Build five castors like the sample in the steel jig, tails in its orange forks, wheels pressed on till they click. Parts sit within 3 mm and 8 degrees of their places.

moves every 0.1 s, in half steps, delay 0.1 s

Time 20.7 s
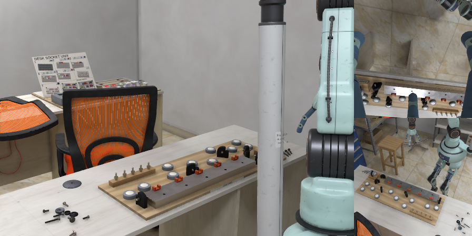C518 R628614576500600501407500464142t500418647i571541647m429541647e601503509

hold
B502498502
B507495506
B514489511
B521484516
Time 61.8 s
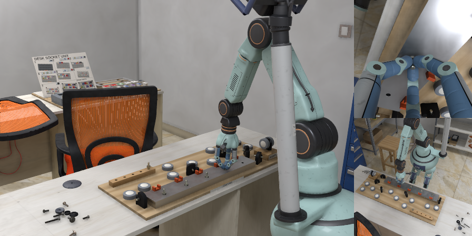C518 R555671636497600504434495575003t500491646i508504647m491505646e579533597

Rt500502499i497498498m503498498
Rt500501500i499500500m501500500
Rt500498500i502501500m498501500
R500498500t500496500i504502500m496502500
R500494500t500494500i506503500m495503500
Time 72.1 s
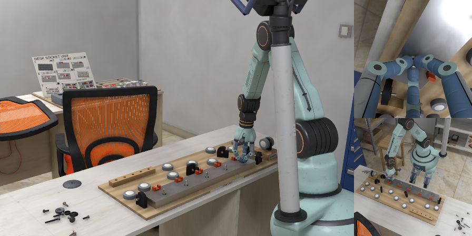C518 R576671654498600505434495575004t500491646i508505647m491506646e587535606

R500492500t500495500i505503500m496503500
R500488500t500487500i511506500m489506500
R502480504500502500500t500490500i509505500m492504500
R503472512500506500500t500493500i506503500
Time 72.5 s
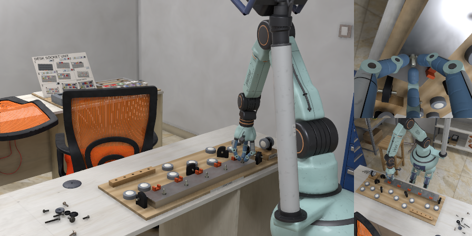C518 R576668655498600505434495575020t500482647i515509647m484510646e587535605

R508472527498514501500
R515476544498522501500
R522484565497532499500
R524492581496540500500
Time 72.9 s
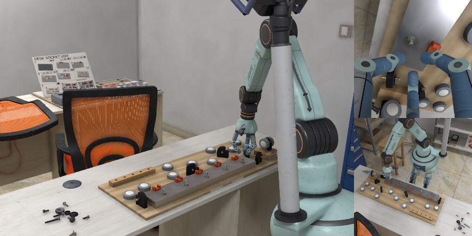C518 R578663662498600504444496583028t500478646i519511647m481511646e589534604

R528496588496544500500
R527500586497544499500
R523500573499538498500
R519500559500530500500
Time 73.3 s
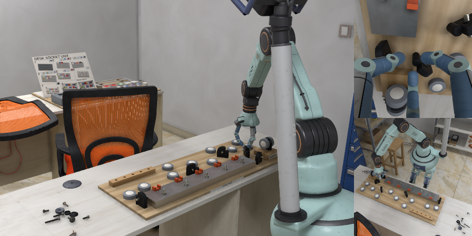C518 R584662681499600501474499597028t500478646i519511647m481511646e591541615

R513500540500520500500
R509500525502512499500
R503500512
hold
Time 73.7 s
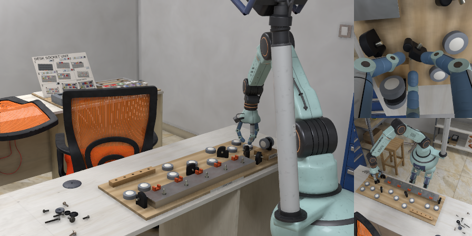C518 R587662689499600501488499599028t500478646i519511647m481511646e593546620

R500500500500500500500
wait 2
R499506498
R497512499
R498518501
R498524501
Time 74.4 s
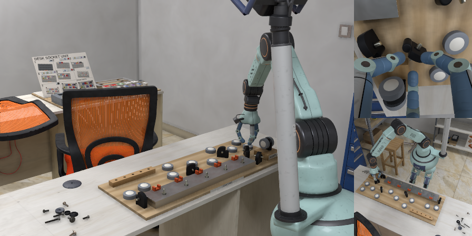C518 R586663689500600501488499599028t500478646i519511647m481511646e593547621

R498526501
R498524501
R500518500
R500510500
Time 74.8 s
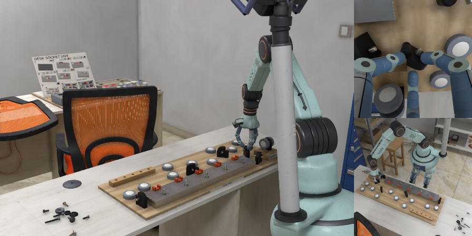C518 R586668689500600501488499599028t500478646i519511647m481511646e592550623

R500504500
R500502500
hold
hold
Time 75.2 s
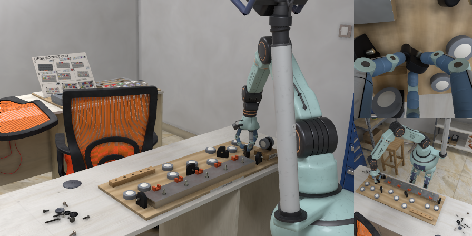C518 R586670689499600501488499599028t500478646i519511647m481511646e592550623

Rt500505500i496497500m504498500
hold
Rt500505500i496497500m504498500
Rt500505500i495498500m504498500
Rt500505500i495498500m504498500
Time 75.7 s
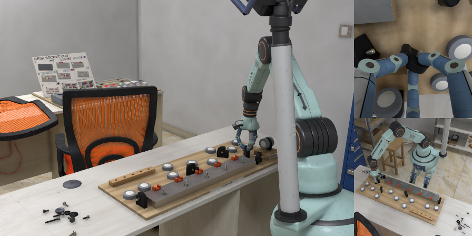C518 R586670689499600501488499599019t500483646i515508647m484509646e592550623

Rt500505500i495498500m504497500
Rt500502499i496498498m503498498
Rt500504497i494496496m506497496
hold
hold
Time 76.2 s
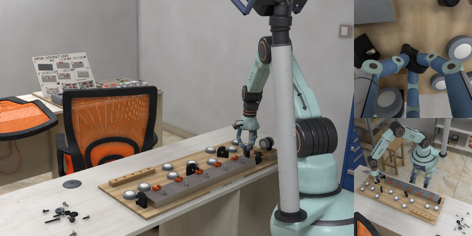C518 R586670689499600501488499599015t500485647i513507647m486508647e592550623

Ri495497497m505498498
hold
hold
R500494500
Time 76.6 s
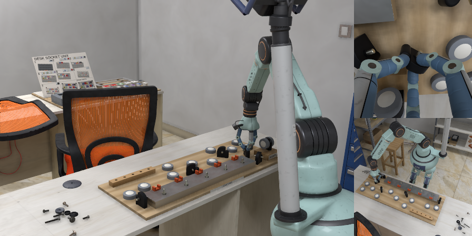C518 R586670689499600501488499599015t500486646i513507646m486508646e592550624

R499486498
R498474495500498500500
R494462487500492500500
R490450472500486500500
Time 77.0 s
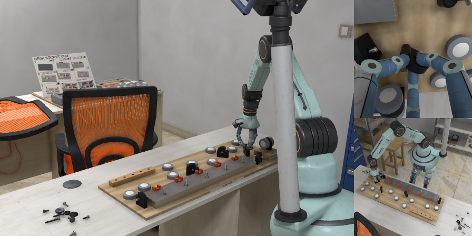C518 R586667688499600501487499599015t500486646i513507646m486508646e592548622

R484442459500478500500
R478446444500468500500
R471460430499462498500
R468480422497458499500
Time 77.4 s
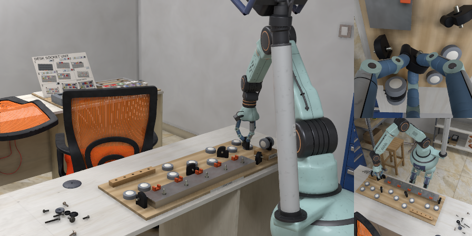C518 R582655680499600502471498596015t500486646i513507646m486508646e592539612

R468496422498456501500
R472506431498462501500
R478512444498470501500
R485512461500480500500
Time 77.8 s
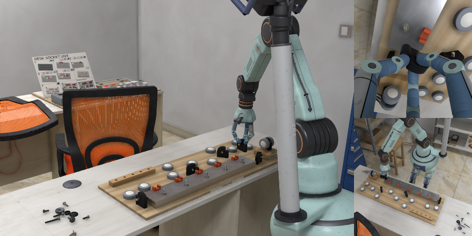C518 R576653663499600501443499582015t500486646i513507646m486508646e590531601

R490508478500488500500t500503499i494498498m505497498
R496504491
hold
R500500500
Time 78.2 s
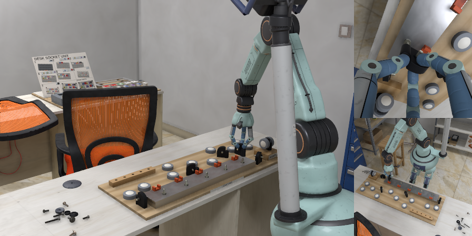C518 R573655657499600501434498575015t500485646i513507647m486508646e589530599

hold
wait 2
R500502500500498500500
R500506500501496502500
R498510501499496503500
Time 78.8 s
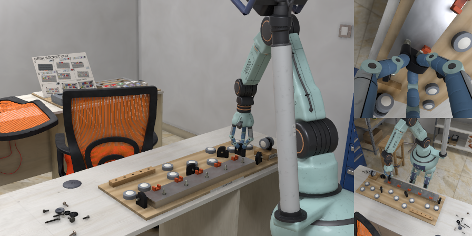C518 R573656657499600501434499575015t500485646i513507647m486508646e589530599

R500512500
R500510500
R500510500
R500512500
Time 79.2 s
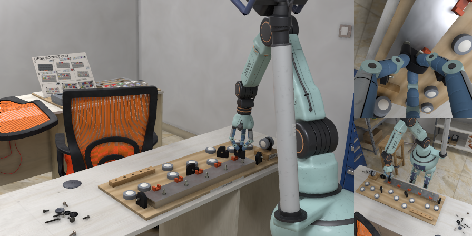C518 R573658657498600501432498574015t500485646i513507647m486508646e589531600

R500512500
R500510500
R500510500
R500508500
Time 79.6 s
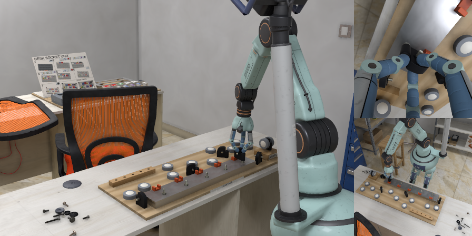C518 R573660657498600501432498574015t500485646i513508647m486508646e588532602

hold
hold
hold
Rt500502500i497498499m503499499
R500502500t500501500i499500500m501500500
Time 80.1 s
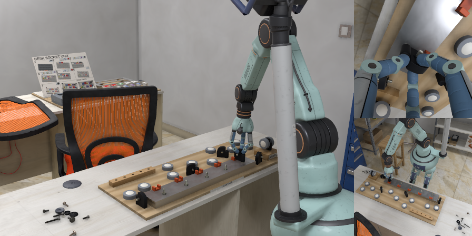C518 R573661657498600501432498574015t500485646i513507647m486508646e588533603

R500500500t500498500i502501500m498501500
R500498500t500495500i504502500m496502500
R500494500t500493499i506503499m495503499
R500488500t500495500m496502500
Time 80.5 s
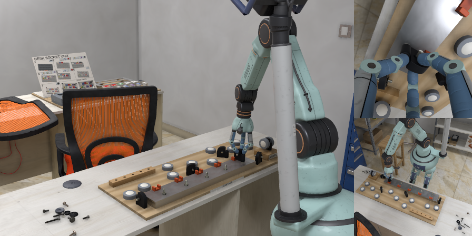C518 R573661657498600501432498574019t500483647i515508647m484509647e588533603

R497478503500498500500t500497500i503502500m499501500
R494470511502494499500i501501500
R488470527502486499500
R479474542500476500500
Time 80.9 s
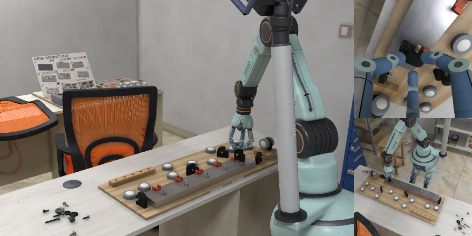C518 R573657658498600501431498572028t500478646i519511646m481511646e588531600

R468484562499464498500
R463496575499458498500
R461512576500458500500
R465524570502460499500
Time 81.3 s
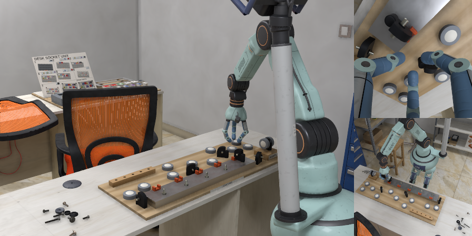C518 R565653673499600500413499549028t500478647i519511646m481511646e585539609

R472532556502466499500
R478534540502476499500
R486526528503484501500
R494518516501492502500
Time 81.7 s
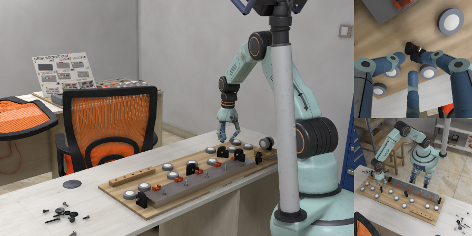C518 R560659684500600500404500529028t500478647i519511646m481511646e582547617

R499510507500496500500
hold
hold
hold
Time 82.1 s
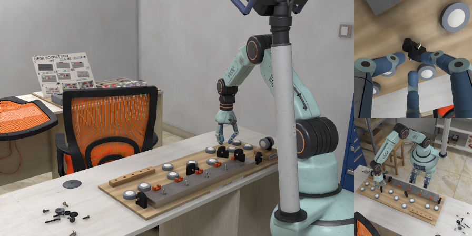C518 R559662686500600500403500525028t500478647i519511646m481511646e581549619

R500504500
R497510499
R497520499
R500526500500502500500
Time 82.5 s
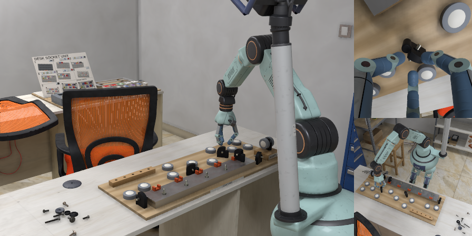C518 R559663686500600501403500525028t500478647i519511646m481511646e581550619

R500526500
R500524500
R500518500
R500510500
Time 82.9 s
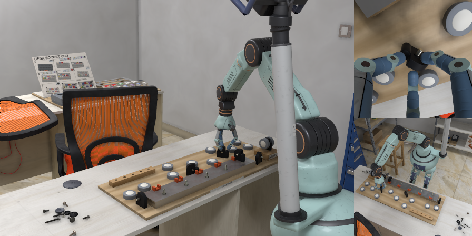C518 R559669686500600500403500526028t500478647i519511646m481511646e580552621

R500504500
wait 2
Rt500505500i496498500m504498500
hold
Rt500505500i496498500m504498500
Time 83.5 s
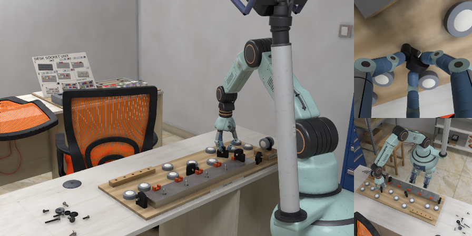C518 R559670686500600501403500526026t500479647i519511646m482511646e580553621

Rt500505500i496498500m504498500
Rt500505500i496498500m504498500
Rt500503500i496497500m504497500
Rt500502498i497498498m503498498
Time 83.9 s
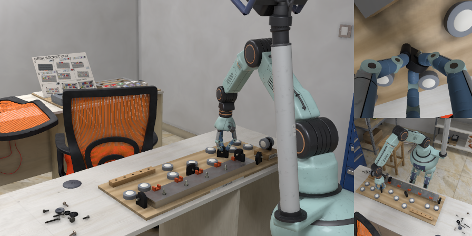C518 R559670686500600501403500526016t500485647i515509647m486509647e580553621

Rt500504497i494497496m506496496
hold
Rm505497497
Ri495498498m505498498
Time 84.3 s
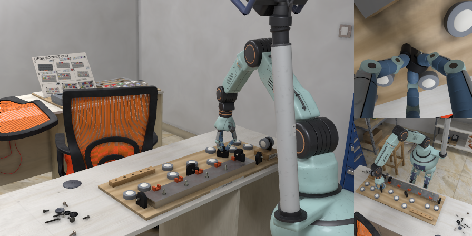C518 R559670686500600501403500526015t500485646i514508646m487508646e580553621

hold
hold
R500494500
R499488498
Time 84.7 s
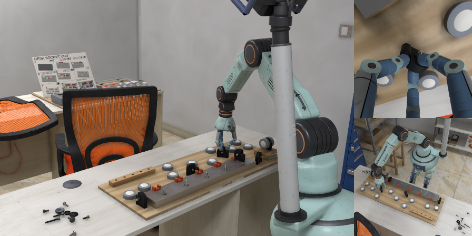C518 R559670686500600500403500526015t500486646i514508646m486508646e580553621

R499476492500502500500
R498462481500506500500
R496450465500512500500
R494444450500518500500
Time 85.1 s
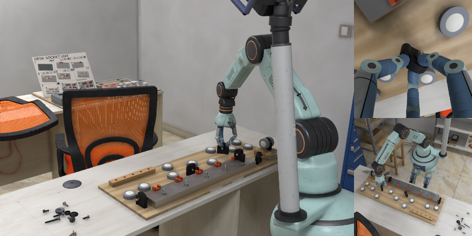C518 R558663683500600501404499529015t500486646i514508646m486508646e581549618

R491450434500524500500
R489460420500530500500
R489472409500532500500
R487486405498534501500
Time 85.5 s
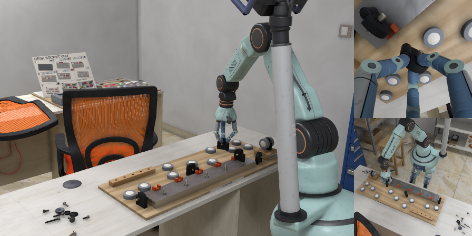C518 R556653667499600502412499548015t500486646i514508646m486508646e582537606

R488500407498534501500
R488508413498532501500
R491512423498528501500
R493512440497520499500
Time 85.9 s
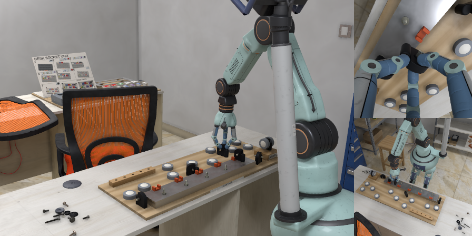C518 R554653647499600502427498568015t500486646i514508646m486508646e583529594

R495510459497514499500
R496508476498508501500
R498504490500504500500
hold
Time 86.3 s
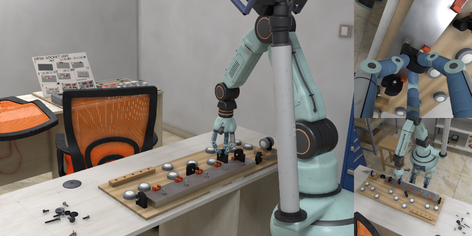C518 R553656639500600501434499575015t500486646i514508646m486508646e583528590

hold
R500500500
R502504499501498502500
R502508499503498503500
R500510500
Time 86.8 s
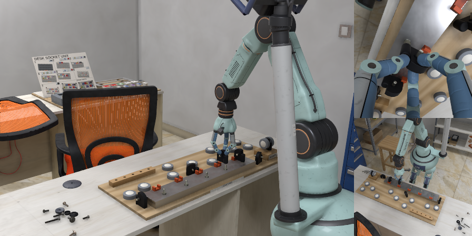C518 R553656639499600502433498575015t500486646i514508646m486508646e583528590

R500510500
R500510500
R500510500
R500512500
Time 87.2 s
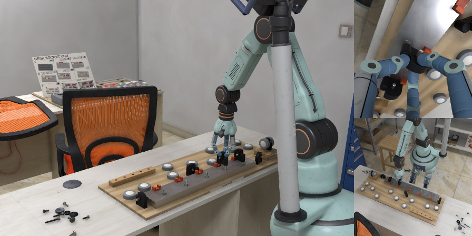C518 R553658639499600503433497574015t500486646i514508646m486508646e582528591

R500512500
R500510500
R500508500
R500506500t500503499i495497498m506497497
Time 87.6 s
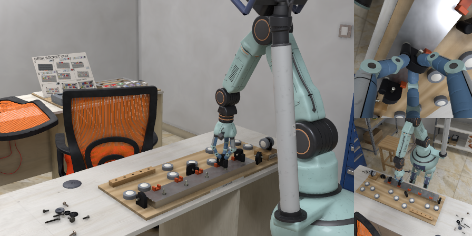C518 R553661639499600503433497574015t500486646i514508646m486508646e581529593

hold
hold
hold
R500500500t500501500i497499499m503499499
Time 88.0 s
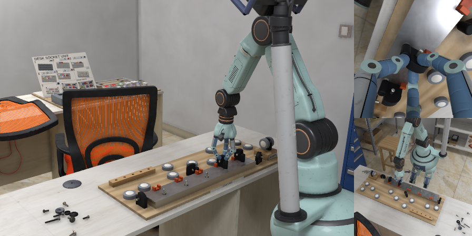C518 R553661639499600503433497574015t500485646i514508646m487508646e581530593

R500502500t500500499i499500500m500500501
R500500500t500498500i502501500m498501500
R500498500t500496500i504502500m496502500
R500494500t500495500i504502500m496502499
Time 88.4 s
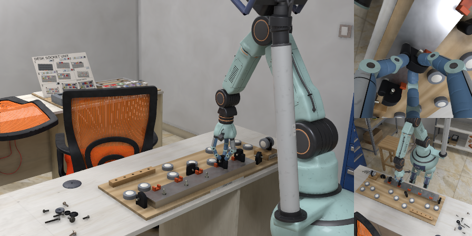C518 R553661639499600503433497574018t500484646i515509647m485509647e581530593

R500486500
R503476503502496499500t500497500m498501500
R509472507502490499500i501501500
R519472514499478498500
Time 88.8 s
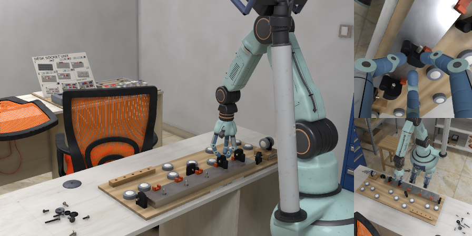C518 R553658639499600504431497573026t500479646i518510647m482510646e582528591

R530474524499464498500
R545482533499446498500
R555490541499434498500
R559496544499430498500
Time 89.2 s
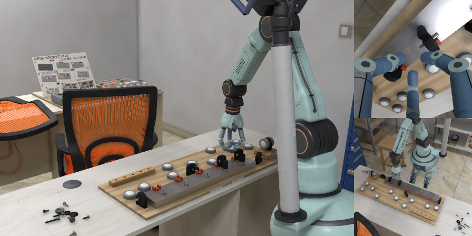C518 R561653645499600503412498547027t500479646i519511647m482510646e586527590

R561500545499426498500
R563500545501426497500
R564500546501424497500
R561504545501426497500
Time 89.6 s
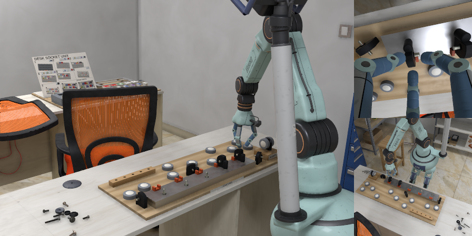C518 R575652655498600502400499493027t500479646i519511647m482510646e590528595

R561510545501426497500
R559518544501428497500
R558528542499430498500
R552532539499438498500
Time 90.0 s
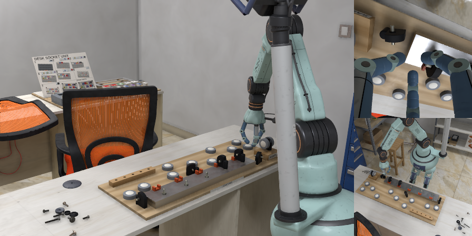C518 R588655665499600501419500442027t500479646i519511647m482510646e594531602

R542532532501450497500
R528524520502466499500
R518514512502478499500
R509506505502488499500
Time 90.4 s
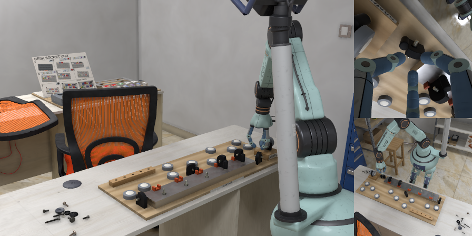C518 R597661671499600500443500418027t500479646i519511647m482510646e597536610

hold
R500500500
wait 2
R498506501
R498512501
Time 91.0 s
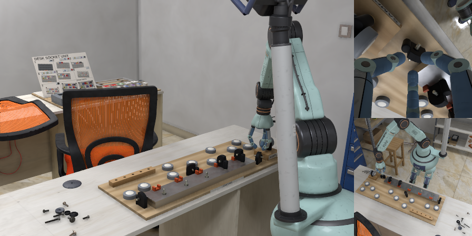C518 R597662672499600501446501416027t500479646i519511647m482510646e597537611

R498518501500498500500
R498524501
R498526501
R500524500
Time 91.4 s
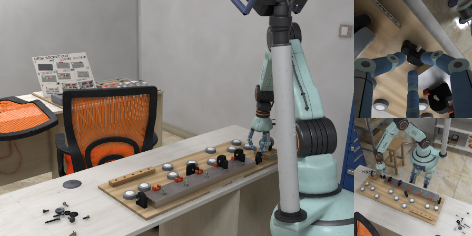C518 R597666672500600501446501416027t500479646i519511647m482510646e597539613

R500518500
R500510500
R500504500
hold
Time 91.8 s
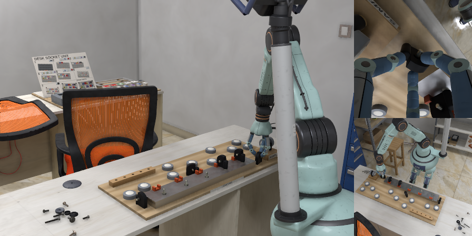C518 R597670672500600501446501416027t500479646i519511647m482510646e596541616

hold
Rt500504500i496497500m504498500
hold
Rt500504500i495497500
Rt500504500i495498500m504498500
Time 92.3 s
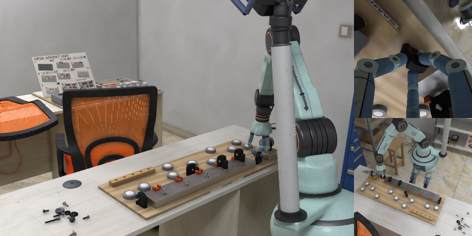C518 R597670672499600501446501416020t500482646i516509647m484509646e596541616

Rt500504500i495498500m504498500
Rt500504500i499500499m500500501
Rt500501499i496498498m503499498
Rt500503498i493496496m506496496
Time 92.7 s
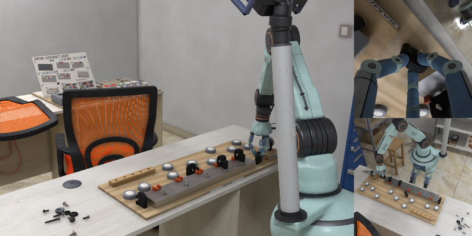C518 R597670672499600501446501416016t500485647i514508647m485508647e596541616

Rm507496496
Rm506497497
hold
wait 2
R500494500
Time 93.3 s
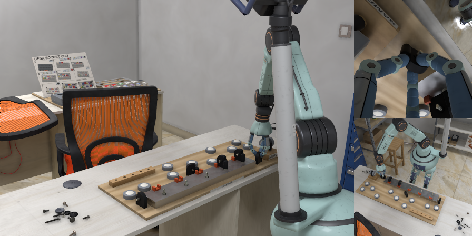C518 R597670672500600501446501416015t500485646i513507647m486507646e596541616

R500484500
R497468497500504500500
R491450493500508500500
R481432486500514500500
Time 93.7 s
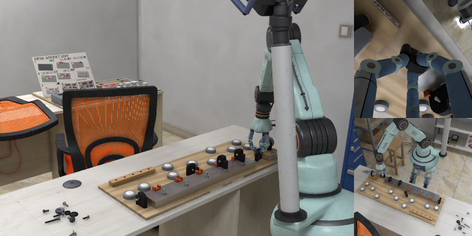C518 R596665672499600501444501417015t500485646i513507647m486507646e596539613

R474420481498520501500
R466420471498528501500
R456430465498536501500
R441446456498548501500
